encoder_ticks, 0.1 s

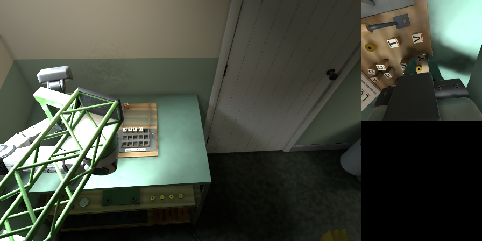R joints -112 83 112 122 -72 -76 54, 526 252 74, -1 0 -100, -92 -38 1, 33. Torso joints 499. Base. Camera -30 -364 1266, 59 14 -79, 31 -95 6
778,2991,3318,3431,1227,1182,2662,33,499,0,0,2048

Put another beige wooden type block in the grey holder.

779,2987,3322,3429,1233,1184,2660,33,499,0,0,2048
